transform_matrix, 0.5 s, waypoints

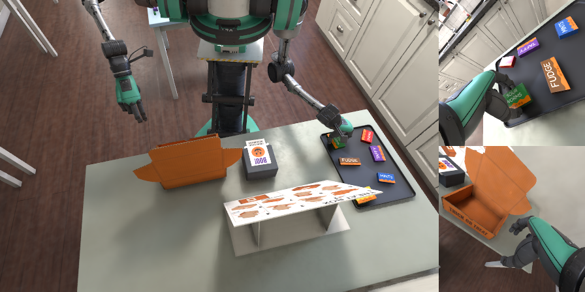R 399 -289 225, 2 1 -100, 92 39 2, 62, tips 15 8 125, 23 85 126, 6 86 125, -10 40 66, -22 39 60. L 314 487 19, 0 1 -100, 39 -92 -1, 43, tips 15 -14 125, 24 -72 126, 7 -73 125, -10 -40 61, -21 -40 55. Base. Camera 935 91 927, -51 -9 -86, -12 99 -4
right matrix: -0.395 0.919 0.016 0.399 0.919 0.395 0.006 -0.289 -0.001 0.017 -1.000 0.225; gripper: 0.062; thumb: 0.015 0.008 0.125; index: 0.023 0.085 0.126; middle: 0.006 0.086 0.125; ring: -0.010 0.040 0.066; little: -0.022 0.039 0.060
left matrix: 0.923 0.385 0.002 0.314 0.385 -0.923 0.012 0.487 0.006 -0.010 -1.000 0.019; gripper: 0.043; thumb: 0.015 -0.014 0.125; index: 0.024 -0.072 0.126; middle: 0.007 -0.073 0.125; ring: -0.010 -0.040 0.061; little: -0.021 -0.040 0.055
base: 0.000 0.000 0.000

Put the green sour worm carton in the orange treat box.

right thumb: 0.015 0.009 0.125; index: 0.023 0.086 0.126; middle: 0.006 0.086 0.126; little: -0.021 0.040 0.059
left matrix: 0.944 0.329 0.001 0.317 0.329 -0.944 0.012 0.479 0.005 -0.011 -1.000 0.073; gripper: 0.029; thumb: 0.016 -0.028 0.123; index: 0.023 -0.066 0.125; middle: 0.006 -0.067 0.124; ring: -0.010 -0.041 0.057; little: -0.021 -0.041 0.052
